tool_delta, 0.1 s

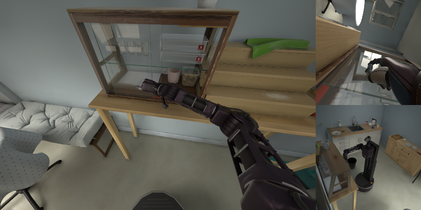R -63 347 504, -17 40 90, -97 -23 -8, 0, tips 27 65 79, 24 92 102, 4 34 54, -8 32 50, -18 32 46. Base. Head 0 45. Camera 1449, 0 70 71, 100 0 0

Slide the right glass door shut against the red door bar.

R495467496501502501500t500500500i500500500m500500500r501499498l500499500 B500500500
